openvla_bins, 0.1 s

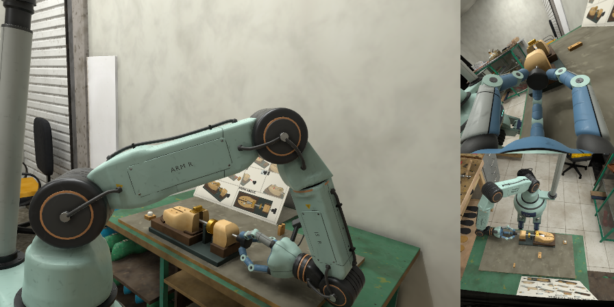R 43 228 845, -76 -18 63, 28 79 55, 31, tips 0 -24 146, 21 13 147, -19 11 146. Base. Camera 465, 5 -98 -20

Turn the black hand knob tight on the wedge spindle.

128 128 128 98 122 153 30 128 128 128 128 128 128 128 128 128 128 128 128
